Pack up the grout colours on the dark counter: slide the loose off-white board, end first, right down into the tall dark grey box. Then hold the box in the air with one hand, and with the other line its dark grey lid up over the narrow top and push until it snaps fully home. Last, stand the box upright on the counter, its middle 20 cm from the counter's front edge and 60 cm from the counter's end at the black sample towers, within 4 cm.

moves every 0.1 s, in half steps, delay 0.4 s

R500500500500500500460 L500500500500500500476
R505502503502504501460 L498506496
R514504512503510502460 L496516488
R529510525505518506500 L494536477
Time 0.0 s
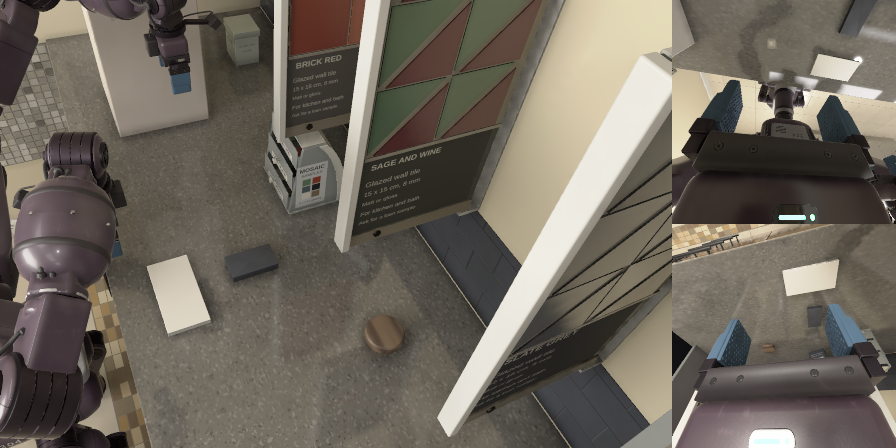C549 R416698406500600500457500590094e421677323 L430688506499600499542500409094e353659542

R543516540509528511500 L491556464
R555520553514540515460 L484576452e505506503
R567522564516548516466 L483588441e506506502
R574524569517552517500 L480594435e515506496
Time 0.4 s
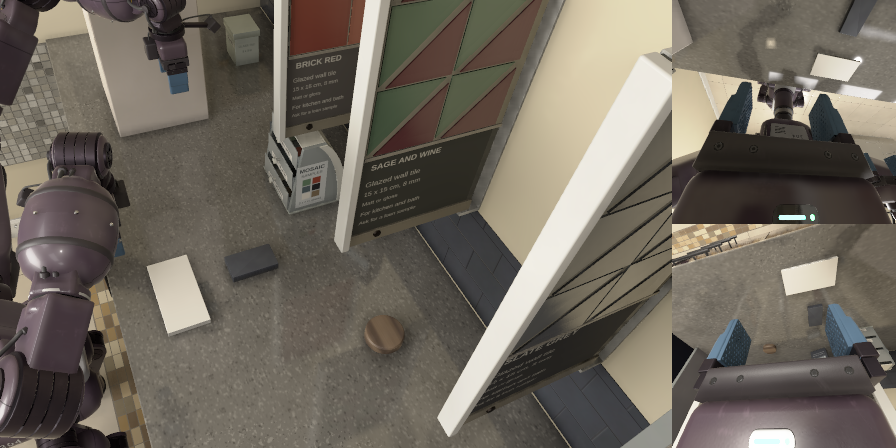C549 R418699407499600501461498592090e421677323 L429690505500600499542500409070e353659542

R577526571519552518500 L480598435e525510493
R580526571519552518500 L480598435500500500500e527512492
R578524570520554517500 L478598433e534510482
R577524571520554517500 L480598435
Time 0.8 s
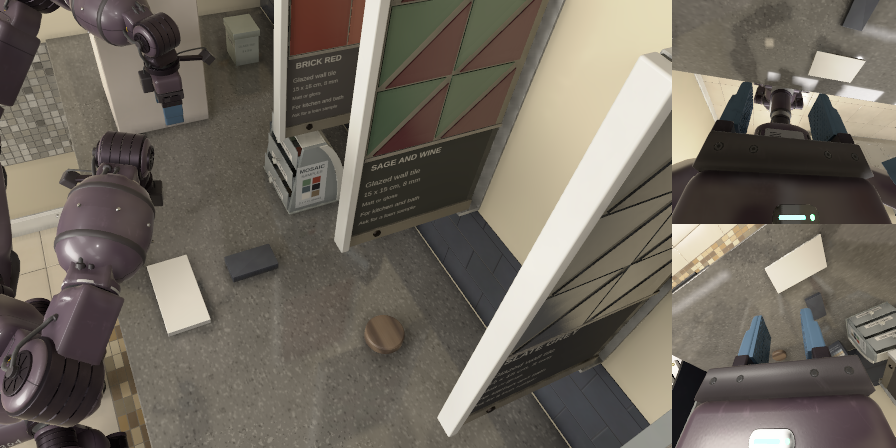C549 R429703418490599512489487599034e425677328 L426706494500600499542500409070e354660543

R579524572521554515500e523504533 L480598435
R580524573521554515500e525502542 L480590437
R580522571521554515500e525504542 L483582444501500498500
R580522571521552515500e525506542 L487562456
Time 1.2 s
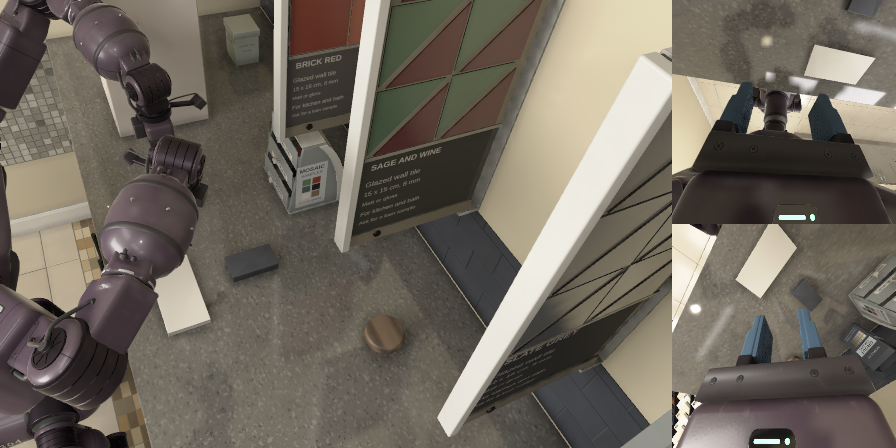C549 R445708432485595529527476593034e431678335 L422726481499600500542500409070e359662541

R580524571523552516500 L492546470
R582524572524554514500 L494526484
R583522573522554513500
R583520570522554513500e521504554
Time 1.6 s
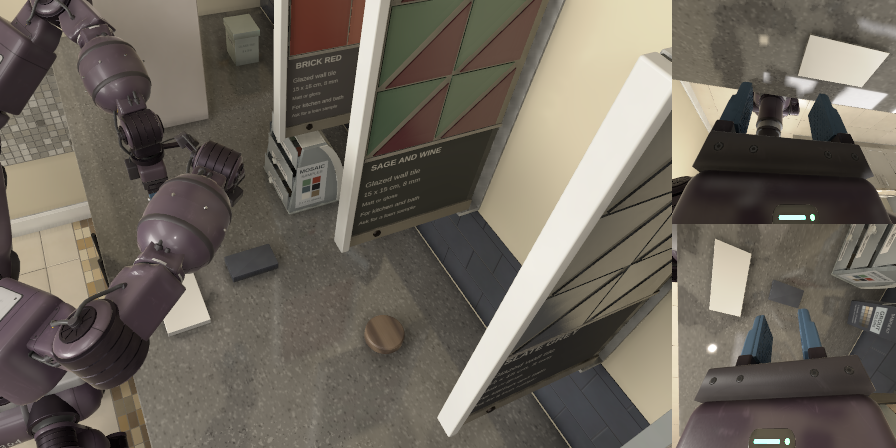C549 R460712447489588546561469573034e436679343 L418743470500600501542501409070e368665535

R581522569522554513500e519502557
R583522570524554512500e517504559
R585522570524554512500e517504566
R585522570524554512500e513500572
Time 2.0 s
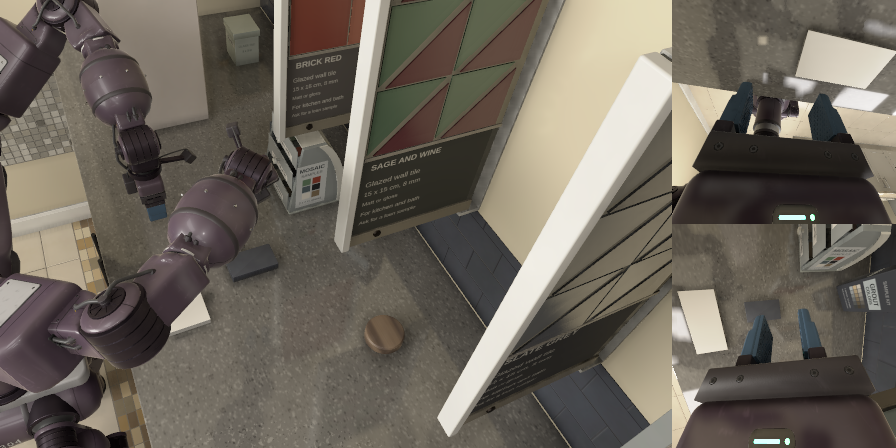C549 R477717461499579561585469542034e441681352 L417748467500600501542501409070e372666532

R584520569524554512500e510498580
R582518567525554510500e505496587
R583518566525554510500e501496596
R583514566523552509500e494494606
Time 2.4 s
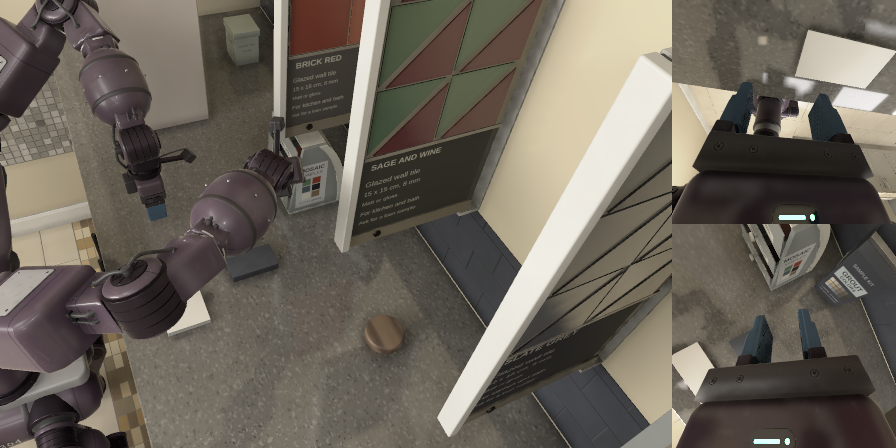C549 R494722474516570569597474503034e445682364 L417748467500600500542500409070e372666532

R582508565523552509500
R574500559521548508500
R566498551520542507500
R553498540517534504500
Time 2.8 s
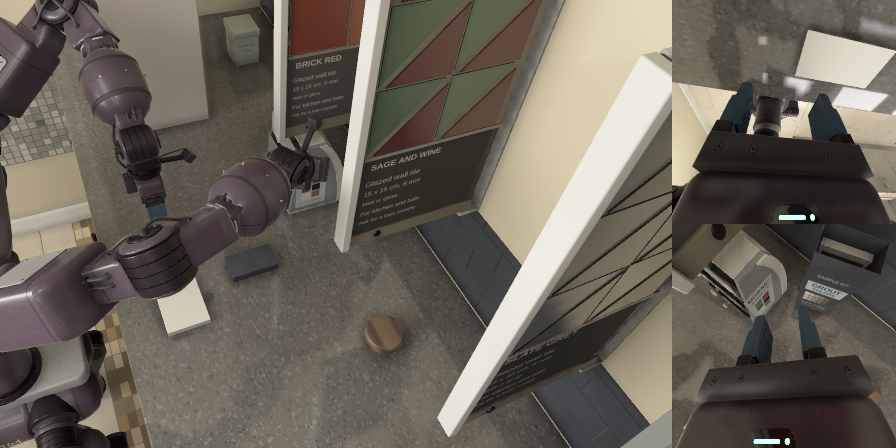C549 R511726487537561570592485465034e447682381 L417748467500600500542500409070e372666532

R537496528510524502500
R517494517506514502500
R507494507503506500500
R502500501
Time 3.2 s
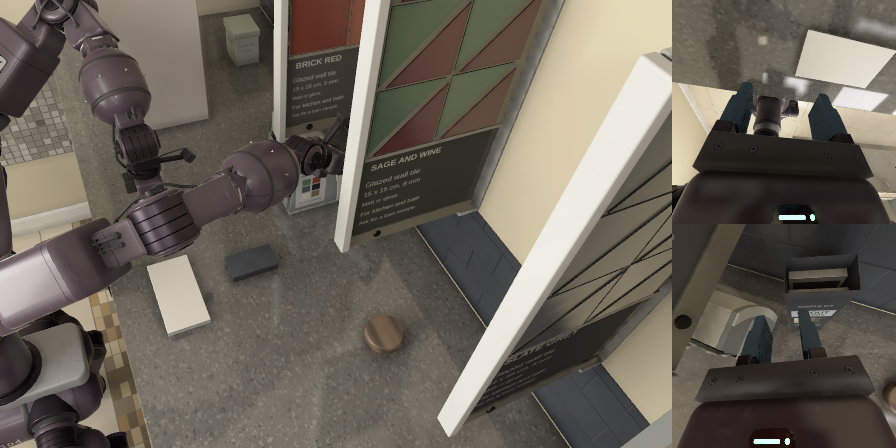C549 R525727498554555564578497437034e445684402 L417747467500600500542500409070e372666532

hold
hold
R500496500 L500498500
R498494499 L498496499
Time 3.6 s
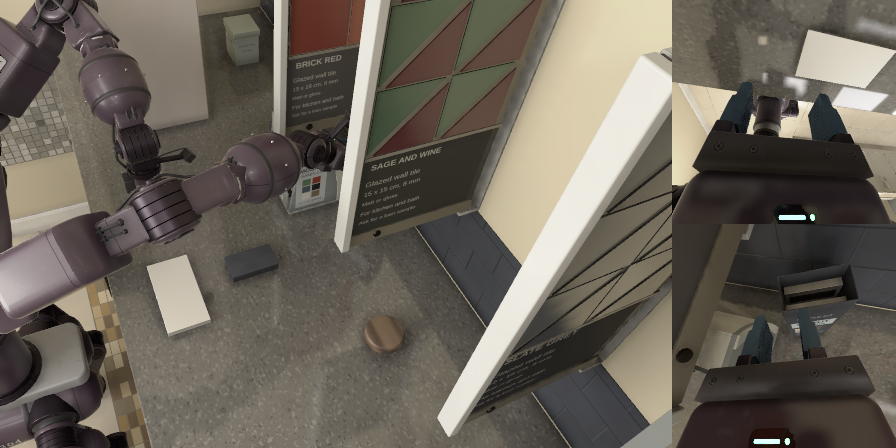C549 R528727501559553561572500431034e444686410 L417747467500600500542500409070e372666532

R498494499e501494498 Le499504504
Re503492495 L500498500e503510510
Re506492495 Le505518513
R502498501e506492495 Le506520516
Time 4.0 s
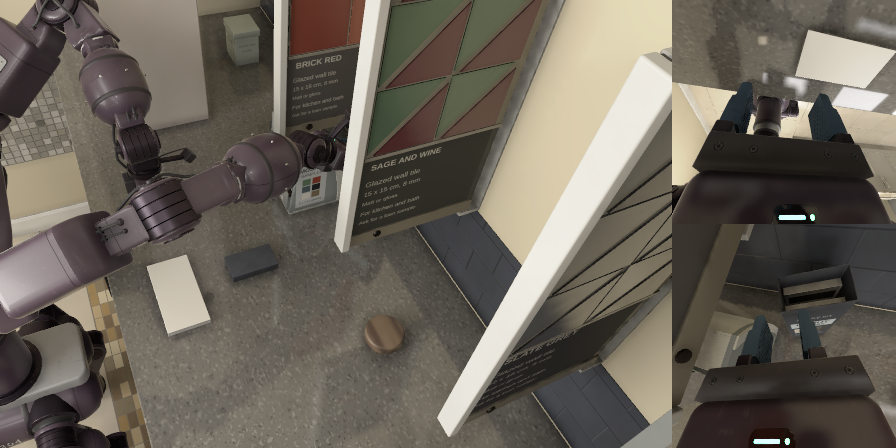C549 R528726501559553561572500431034e444686410 L417747467500600500542500409070e372666532

Re506490495 Le507524517
Re506492492 L497494498e509526519
R498498499e509498494 L497498498e512530518
R504500501e507500493 Le512530518
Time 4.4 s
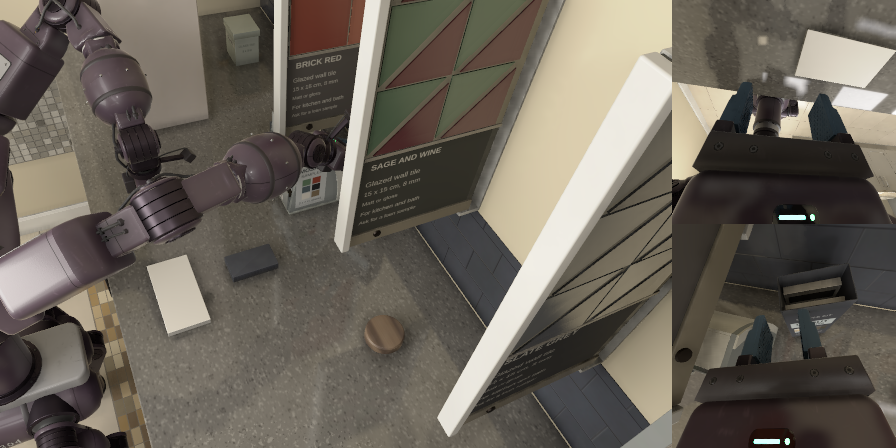C549 R528727501559553561572500431034e444685410 L417747467500600500543500409070e372668534

R502504501e509504494 L500502500e513532519
R499496502e505500493 Le510526517
Re505504496 L498500499e511524512
R500500500 L503502500e509518509
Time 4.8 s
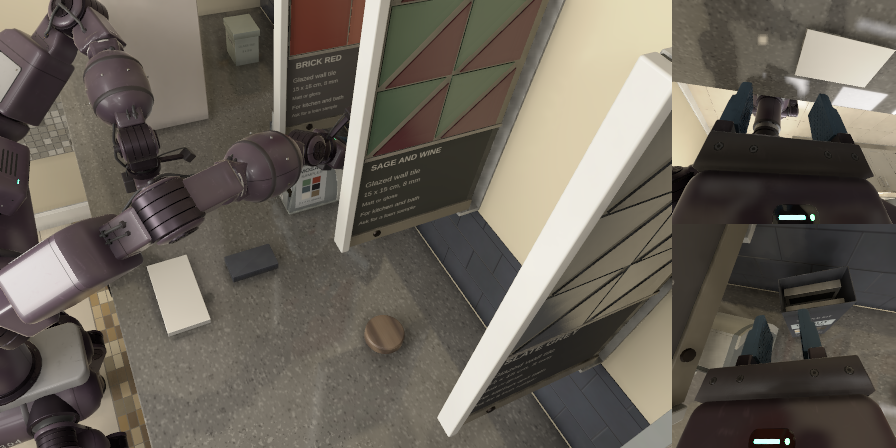C549 R528726501559553561572500431034e446684408 L417747467500600500542500409070e374673537

R502508501 L503506500499500502500
hold
hold
hold
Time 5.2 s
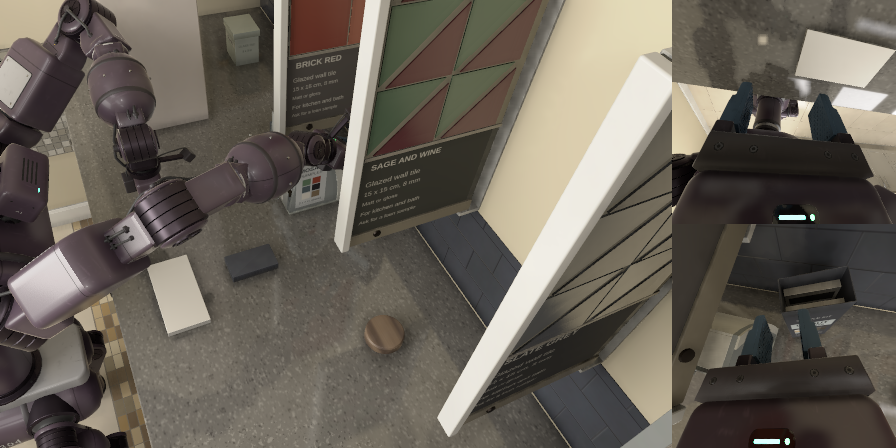C549 R528726501559553561572500431034e447684407 L417747467500600501542500409070e377679540

L502504501500500500500
hold
hold
R500494503
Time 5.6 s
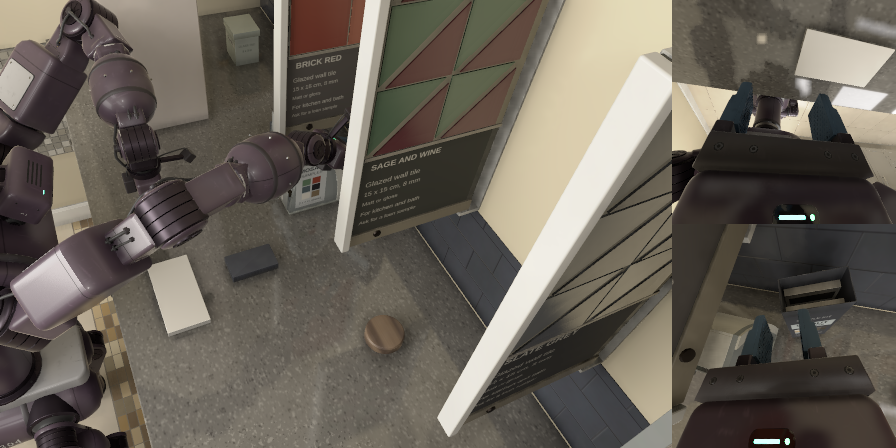C549 R528725501559552561572500431034e447684407 L417747466500600500542500409070e377680541

R508498510
R523506523e524538514 L502504501e500502503
R532506535e534556521
R531502532e529554525
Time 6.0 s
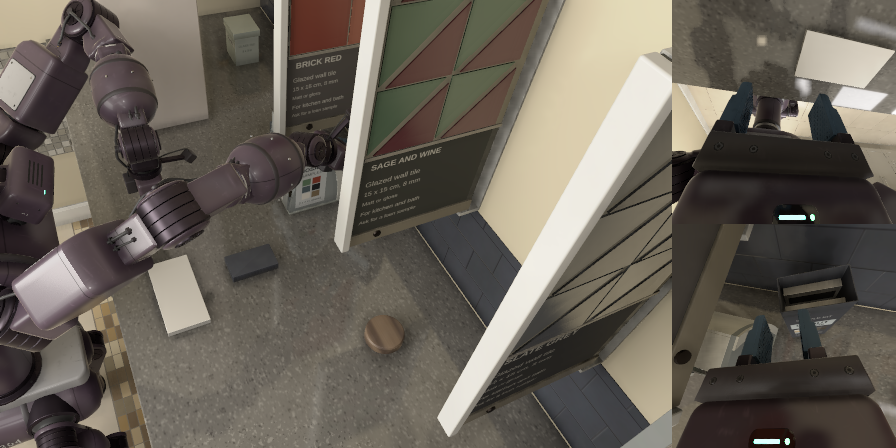C549 R528726501559553561572500431034e447685407 L417747467500600500542500409070e378680541

R523498526e522544525
R513496516
hold
hold
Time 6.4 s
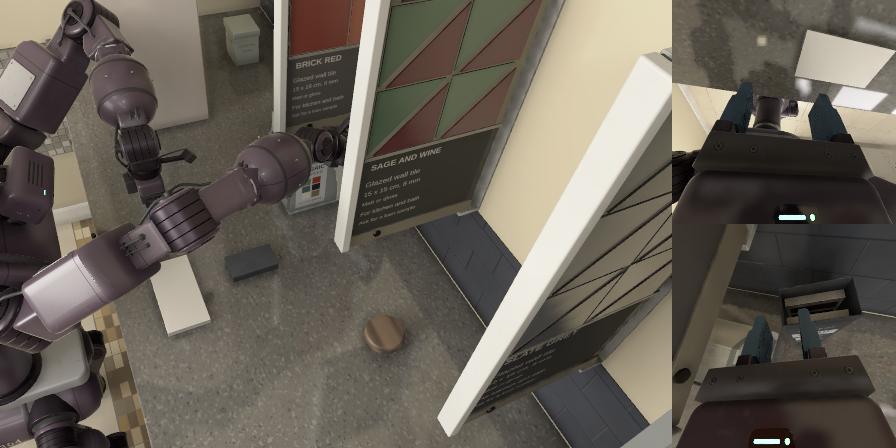C549 R533727506559553561572500431034e451691410 L417748467500600500542500409070e378681541

hold
hold
hold
hold
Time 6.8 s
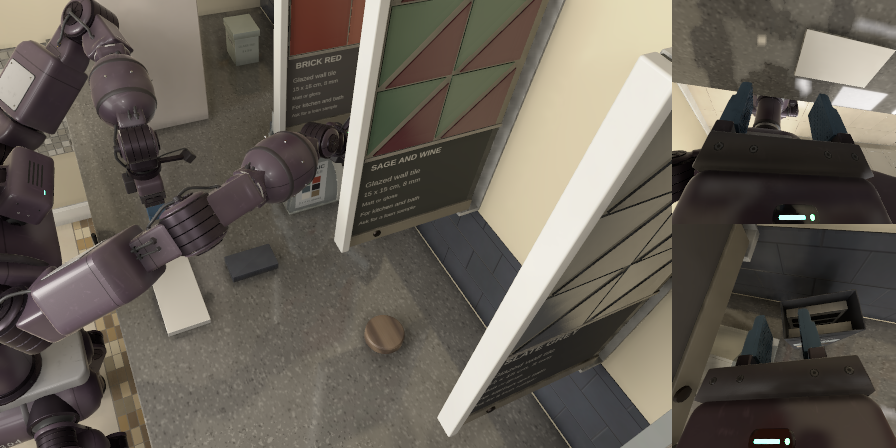C549 R535727509559553561572500431034e454697413 L417747467500600500542500409070e378681541

R502504501
hold
R500502500
hold
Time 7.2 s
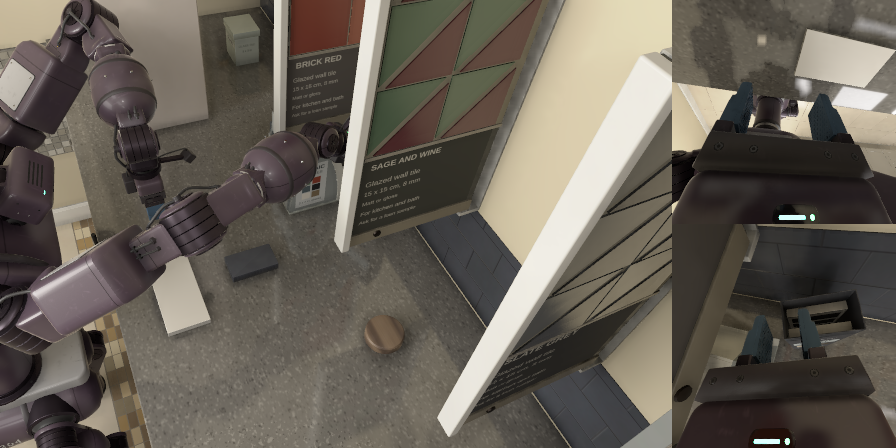C549 R535726509559553561572500431034e454697413 L417747467500600500542500409070e378681541

hold
hold
R505504506
R510508514
R514518525500502500500
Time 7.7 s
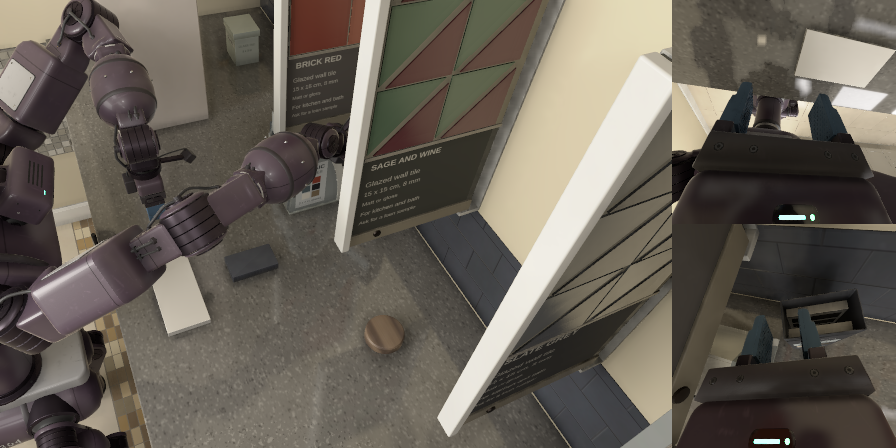C549 R535727509559553561572500431034e454697413 L417747467500600500542500409070e378681541

R518524530
R518526527500502500500
R515526520
R514526515
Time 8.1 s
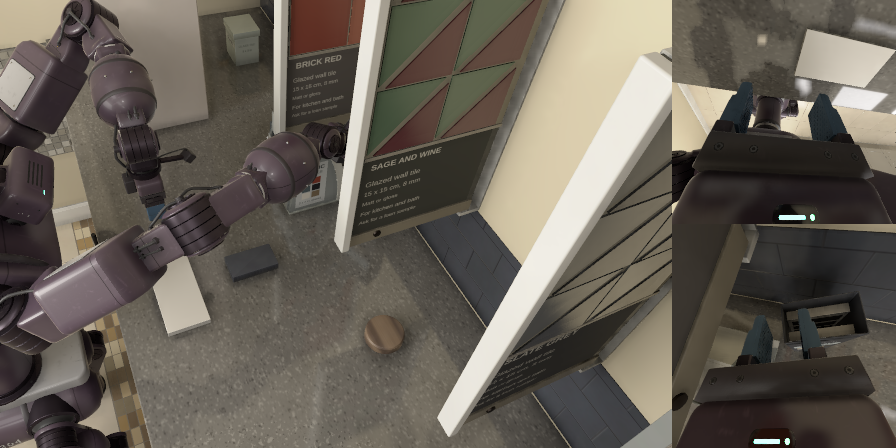C549 R537728511559553561572500431034e454699415 L417747467500600500542500409070e378681541

R511524512
R507516507
hold
hold
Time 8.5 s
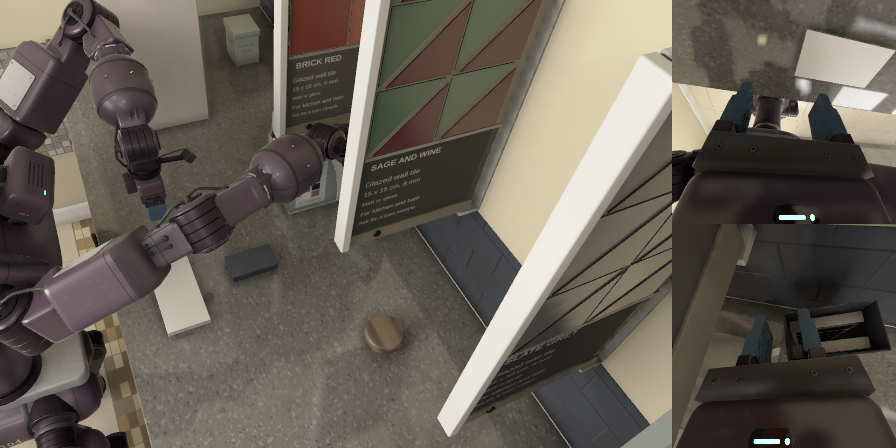C549 R540733516559553561571500430034e455706422 L417747467500600500542500409070e378681541

R498498499500500500466
R500502500
hold
hold
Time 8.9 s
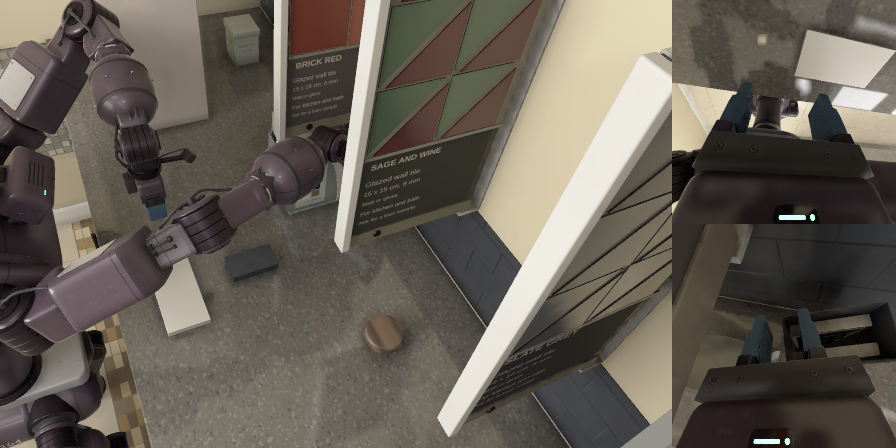C549 R541736517559553561571500430034e456710424 L417748467500600500542500409070e378681541

hold
hold
hold
hold
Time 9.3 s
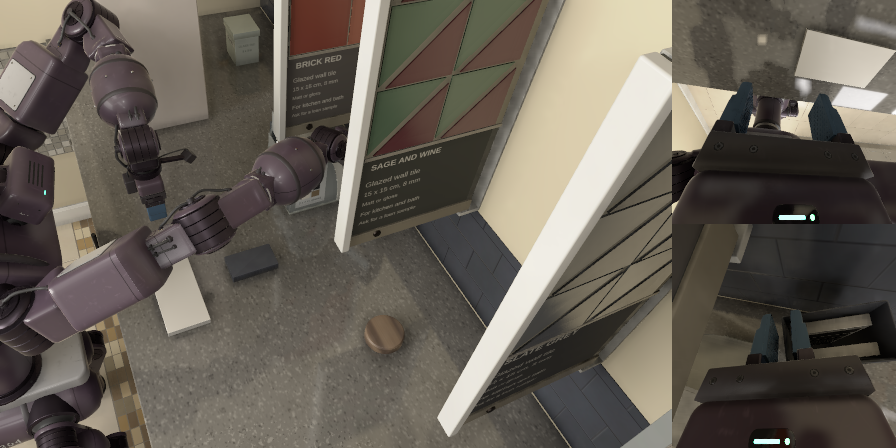C549 R541736517559553561571500430012e456710424 L417748467500600500542500409070e378681541

hold
hold
R499494502
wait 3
R498494499
R498488496
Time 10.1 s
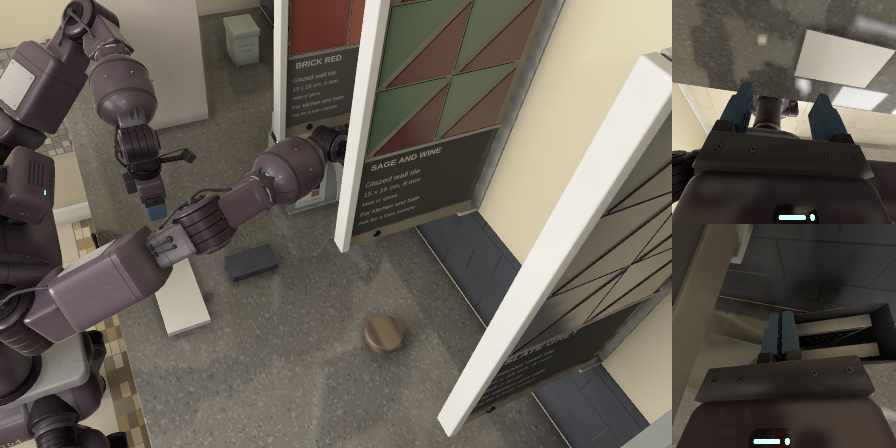C549 R541736517559553561571501430002e456710424 L417748467500600500542500409070e378681541

R494482488498502499500
R488480475498504499500
R477484457498506499500e494442449
R468490438498510499500e492430431
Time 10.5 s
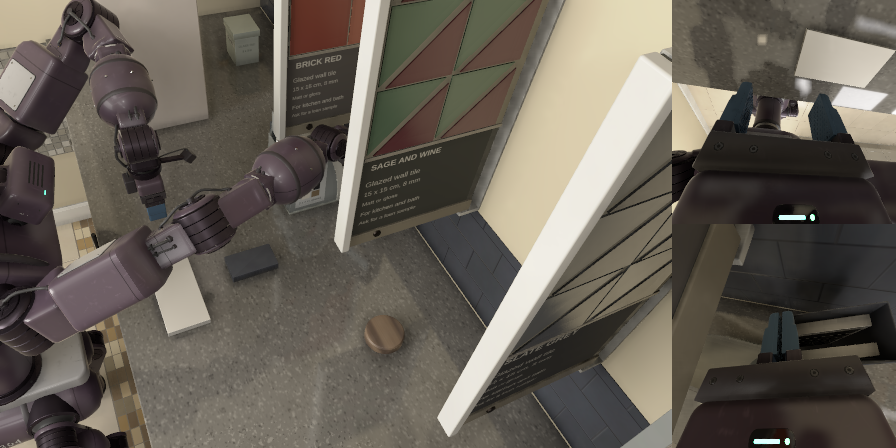C549 R541735517559553561571501430002e456710424 L417748467500600500542500409070e378681541

R461494426498512499500e487428420
R459498422500512500500e485436416
R457500421500512500500e487446418
R459502420499512502500e492464414
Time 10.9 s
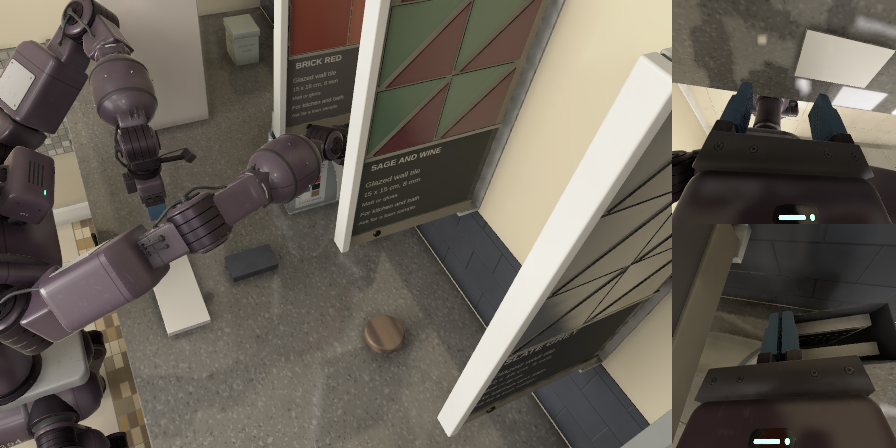C549 R538732511561553559569500428002e455703419 L417747467500600500542500409070e378681541

R459498420497512500500e497478407
R457496421498512499500e504496403
R456496423500516500500e508508408
R458498424500522500500e506514414
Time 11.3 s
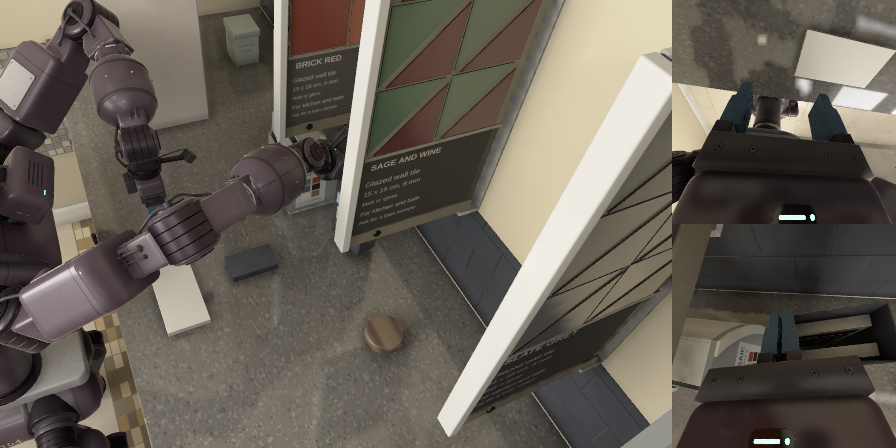C549 R530732496566553553562500422002e452690403 L417748467500600500542500409070e378681541

R455500425500530500500e506518426
R456500427498536499500e506522439
R454498426498540499500e507524449
R454496426500540500500e505522455
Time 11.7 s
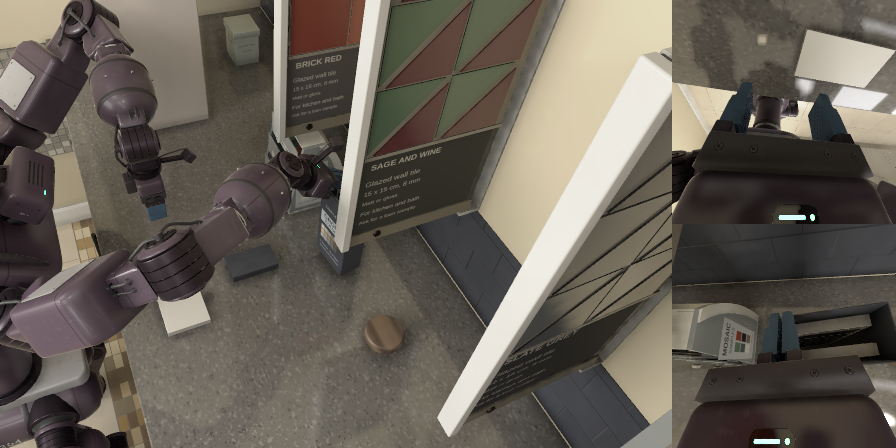C549 R521731480571553546554501416002e452688384 L417747467500600500542500409070e378681541

R454496429500540500500e508526461
R457496436498538499500e509526470
R467500450497530500500e510524482
R480500466497520500500e505514489
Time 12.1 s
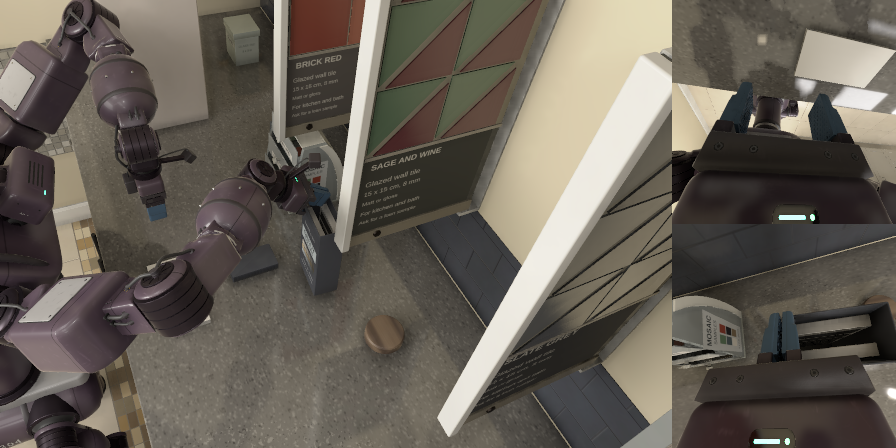C549 R512732465580553528533500405002e453692371 L417748467500600500542500409070e378681541

R488498482
R493498493498504499500
hold
hold
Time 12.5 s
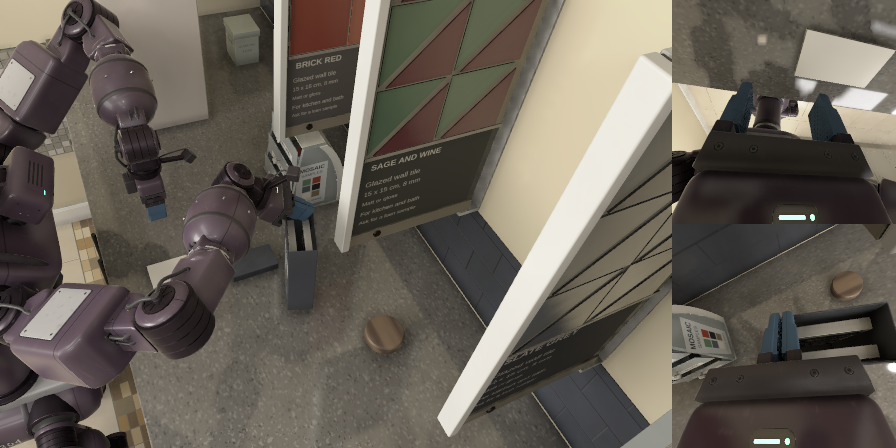C549 R505731454584553510511500401002e455697364 L417748467500600500542500409070e378681541

hold
hold
R500498500499500502500
R502502501 L500502500
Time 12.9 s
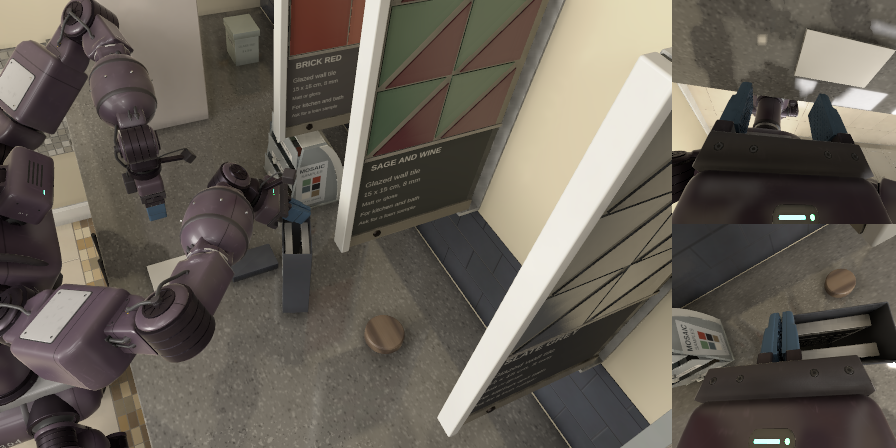C549 R503731452585552507508500400002e455698363 L417748467500600500542500409070e378681541

Re498494503 Le498494496
R500502500e492484504 Le495488494
Re487476505 L500500500e492482490
R497500498497500500500e485472507 Le492478487
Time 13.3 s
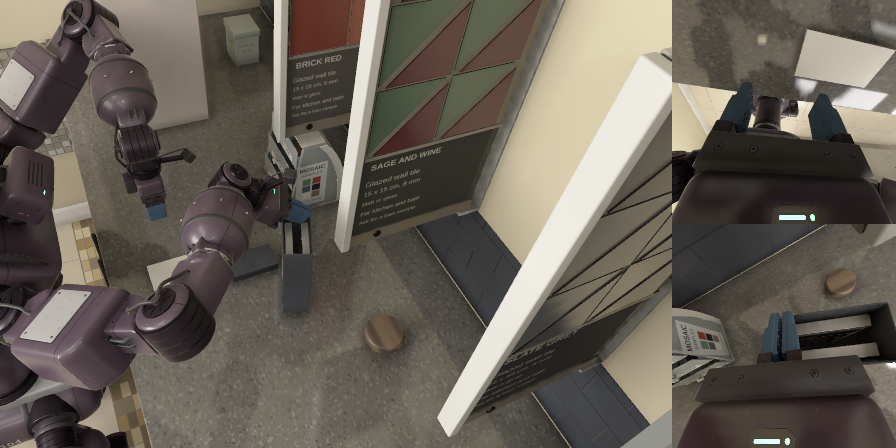C549 R504731452585553507508500400002e455698363 L417747467500600500542500409070e378681541

R500504500e485470511 Le490474486
Re482466512 L502504501499500502500e490472483
Re479462512 Le489470480
Re478460514 Le489468478
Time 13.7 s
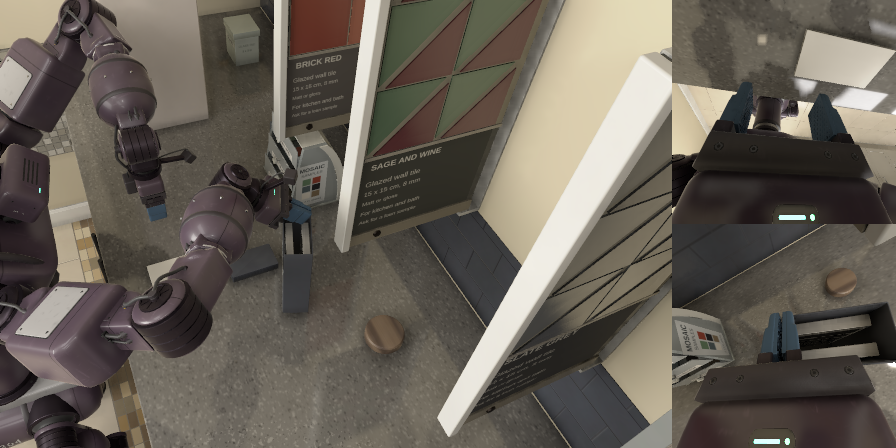C549 R504731452585553507508501400002e454695364 L417748467500600500542500409070e377679540

Re479462517 Le487468476
Re480466515 Le489468478
Re478464514 Le489470478
Re478466514 L497500500e491472479
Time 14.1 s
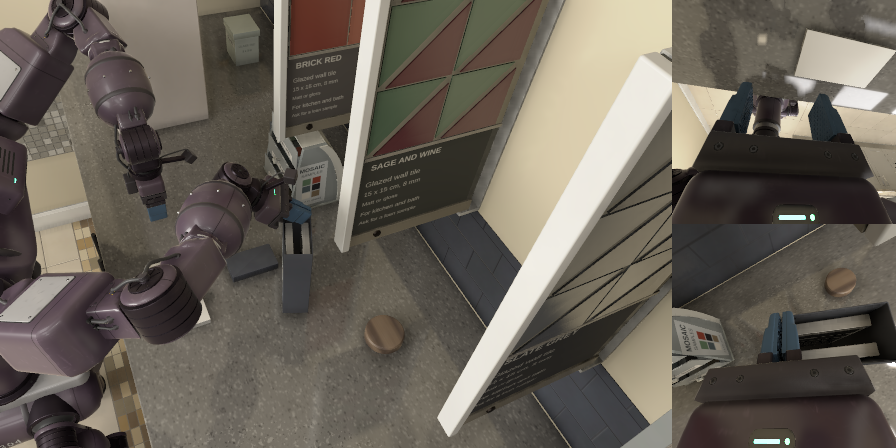C549 R504732452584553507508500400002e450689366 L417748467499600500542500409070e375673537

Re479468517 Le491472479
R498500499e479468517 L499500502e490470476
Re479468517 Le491470474
Re479468517 L498498499501500498500e493472475
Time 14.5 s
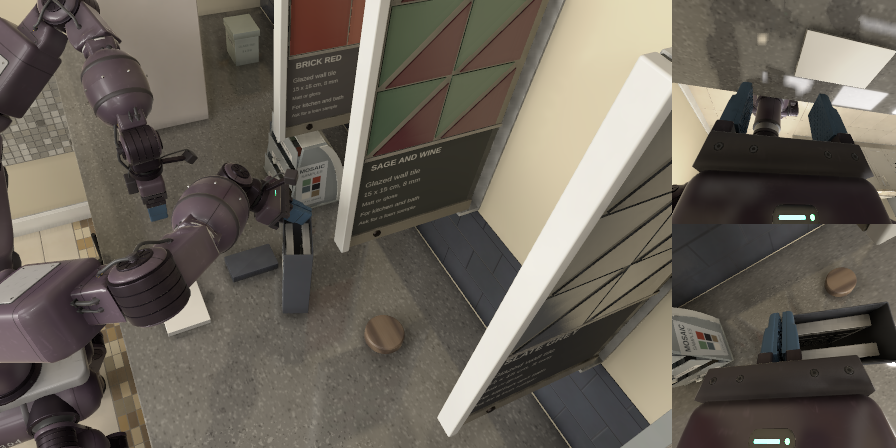C549 R504732452584553507508500400002e446682369 L417748466499600500542500409070e372666532

R498498499e479468519 Le494472477
R498498499e483472517 Le497474481
R498496499498500499500e486478512 L499500502e497480483
Re490484510 Le498484489
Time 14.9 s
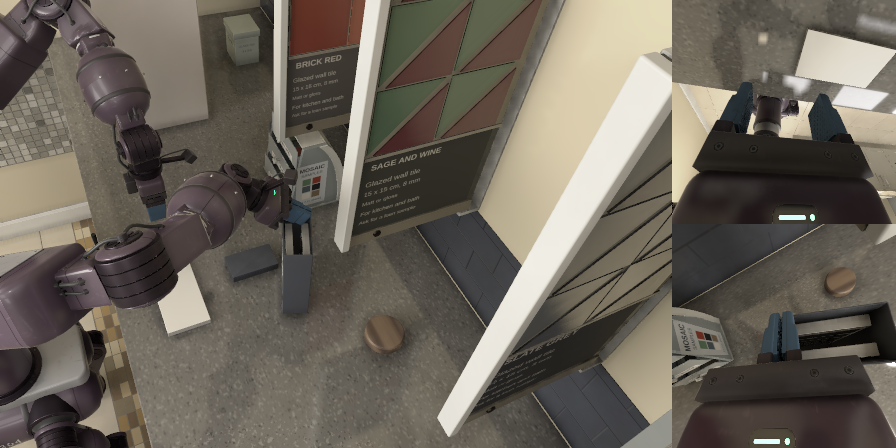C549 R504732452584553507508500400002e442675372 L417748467499600500542500409070e370661527

R500494500 L502498501
Re494488505 L500496500e499488492
hold
R500492500
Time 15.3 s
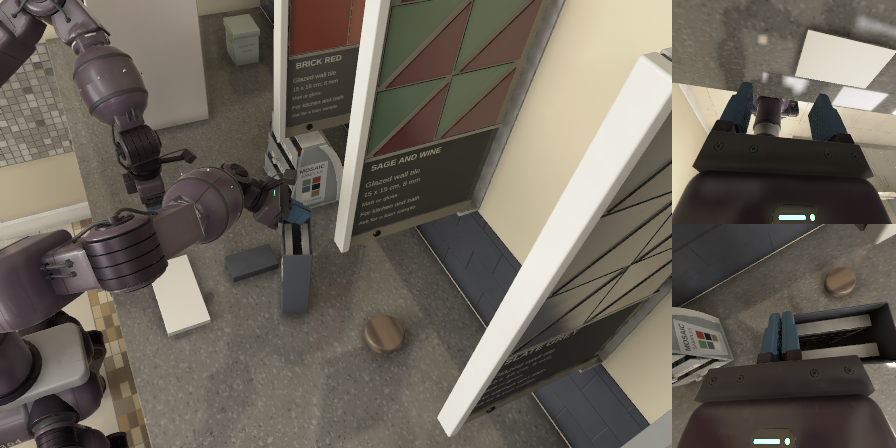C549 R504732452585553507508500400002e438670375 L417748466500600500542500409070e369656523

hold
L500496500
hold
hold
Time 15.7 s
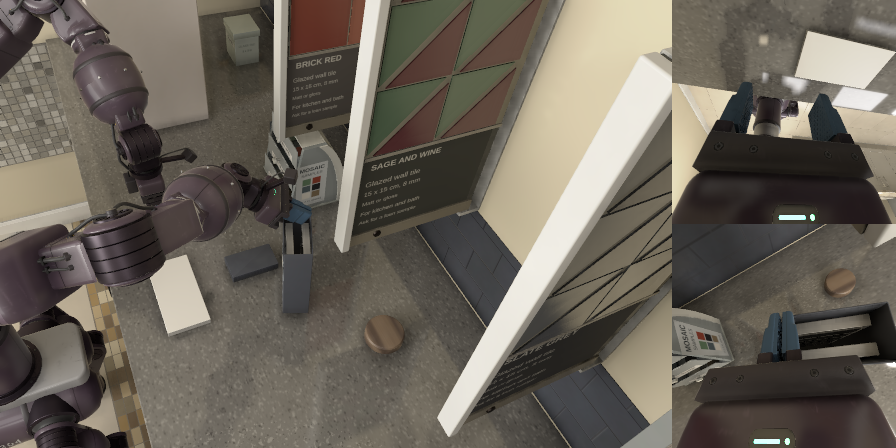C549 R504731452585553507508500400002e437668376 L417748467500600500543500410070e369654522

hold
R503498492498506499500
R506500485498510499500
R507504476500516500500
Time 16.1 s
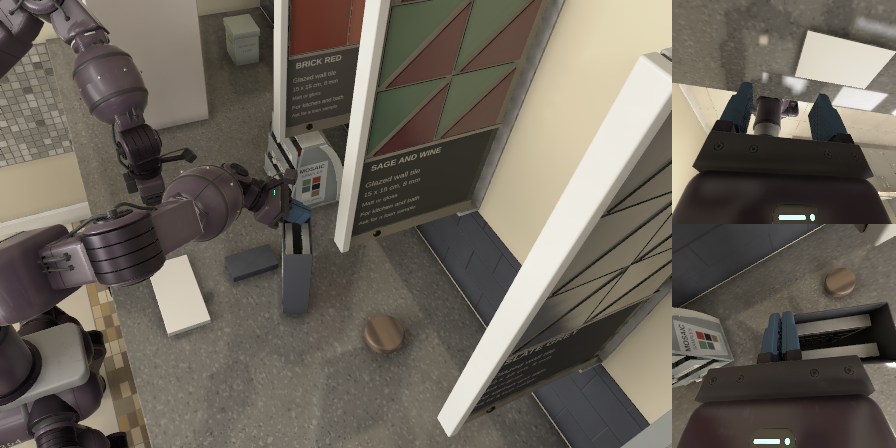C549 R504731452585553507508500400002e437668376 L417748467500600500543500410070e369654522

R506506475500518500500e499500502
R505512482497514500500e498500506
R503512492e500504510
R500514497e503510502
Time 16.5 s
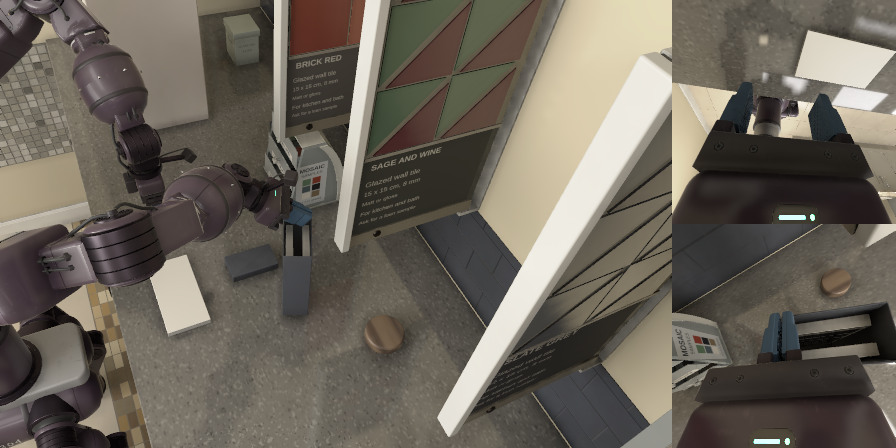C549 R504732450585553503503500400002e437669376 L417748467500600500543500410070e369654522

R501508498501500498532e502504501
hold
R498498499500500500500
hold
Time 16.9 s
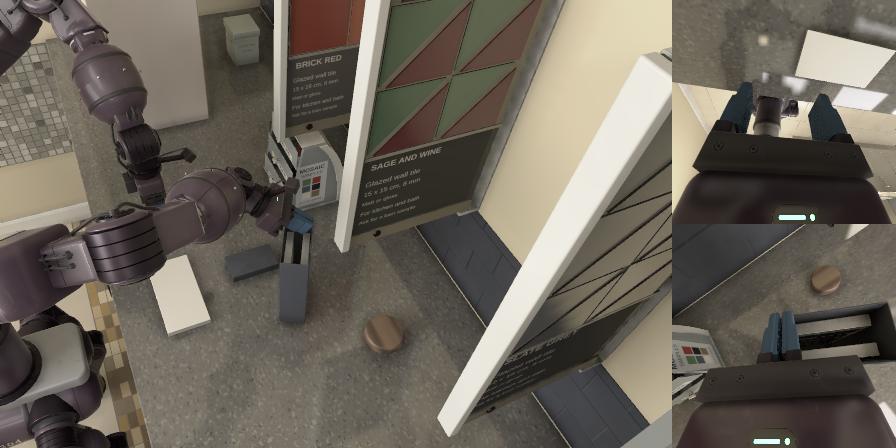C549 R505734447585553496495499400002e438670377 L417748467500600500543500410070e369653521

hold
hold
hold
hold
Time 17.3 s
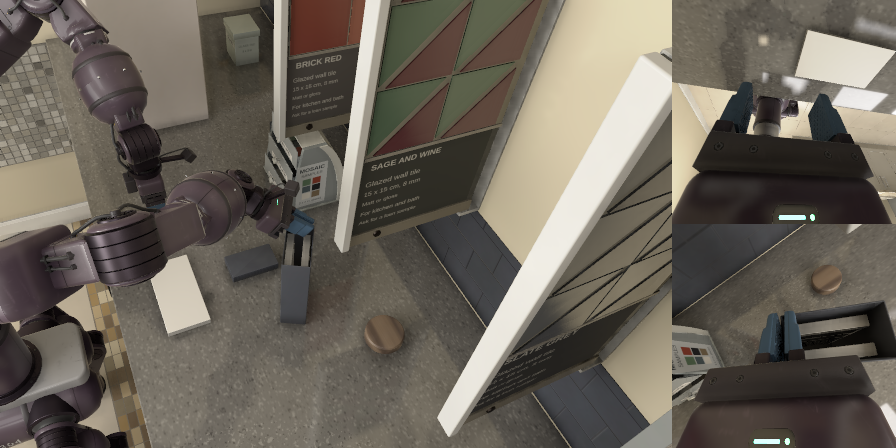C549 R506735447585553496495500400013e438670377 L417747467500600500543500410070e369653521

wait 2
R499492502
R497480500
R492464497500498500500
R490456490500494500500
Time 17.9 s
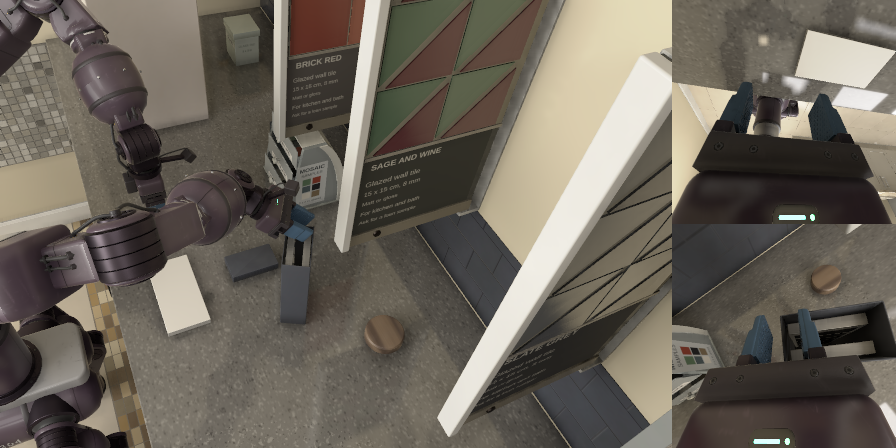C549 R505735447585553496495500400034e438670377 L417748467500600500543500410070e369653521

R491462474498482499500
R495474458498468499500
R499488438496456499500e485486396
R499496428496448499500e477488383
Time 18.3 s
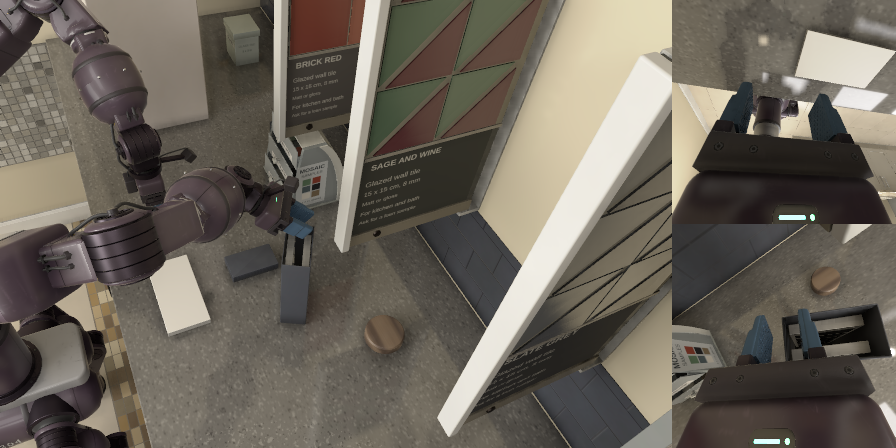C549 R505732447585553496496500400034e437668376 L417748467500600500543500410070e369653521

R497502424494444498500
R497500424496442499500
R496504422496442499500e462516380
R497502424496442499500e461520395
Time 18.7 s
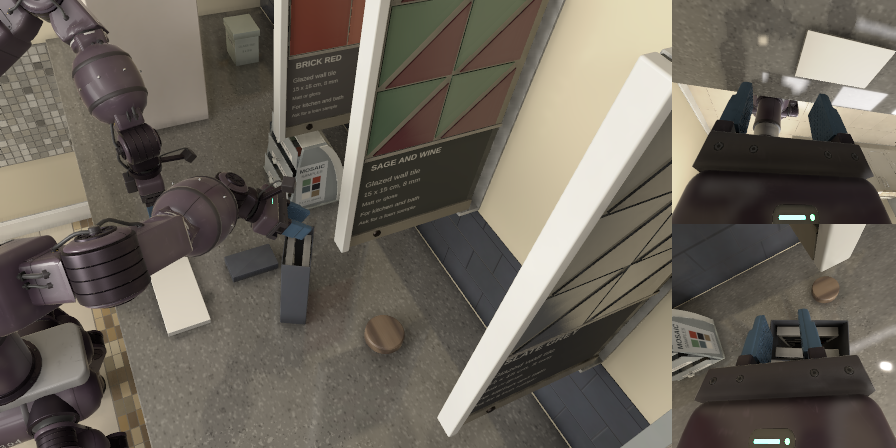C549 R504726439584552512515498401034e435664362 L417748467500600500543500410070e369653521

R496504436497452498500e466514423
R497500449497462498500e473492459
R494502459497466500500e476466488
R496504461501466498540e480450511
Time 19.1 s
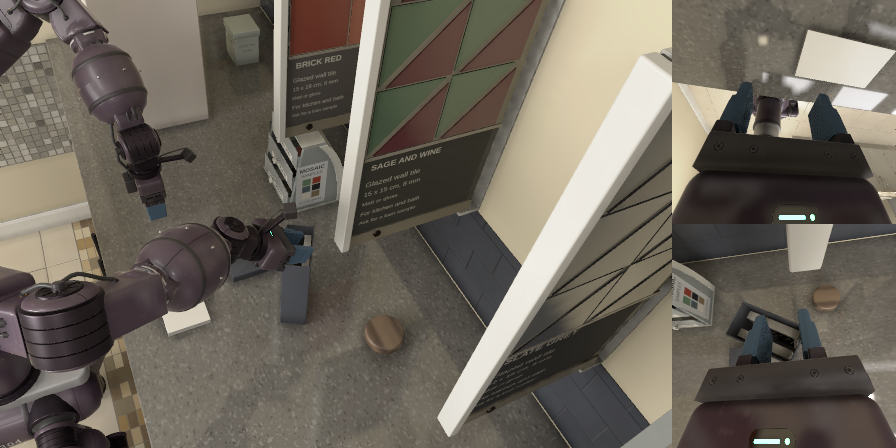C549 R503726425574552542551495414034e428665338 L417747467500600500543500410070e369653521

R498514457506460495540e490462518
R497532466513456495540e505504506
R495552487521456498540
R493568503529462496540
